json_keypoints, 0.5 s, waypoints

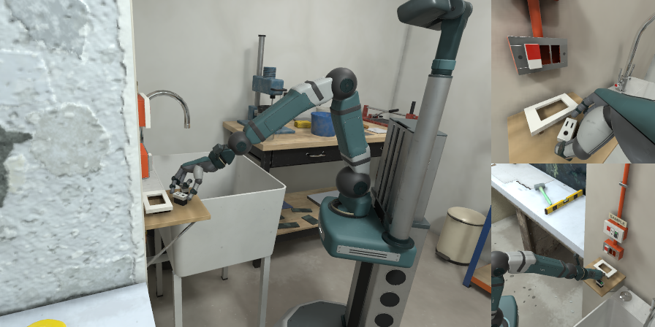R 601 216 34, 23 59 -78, 93 -37 0, 35, tips 15 12 125, 15 82 125, 6 43 74. Base. Camera 290 1027 437, 14 -93 -33, -98 -16 6
{"arm": {"points": [573.1, 145.3, 127.3, 575.7, 225.9, 34.3, 626.8, 205.4, 34.3], "thumb": [14.9, 12.5, 124.6], "index": [14.9, 81.7, 125.1], "middle": [6.4, 43.3, 74.0]}, "base": [0.0, 0.0, 0.000]}

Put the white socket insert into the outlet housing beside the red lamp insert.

{"arm": {"points": [573.2, 145.2, 127.2, 582.0, 223.4, 34.3, 620.5, 208.1, 34.3], "thumb": [15.0, 19.7, 124.2], "index": [14.9, 71.4, 125.8], "middle": [6.5, 43.4, 73.3]}, "base": [0.1, 0.0, 0.000]}
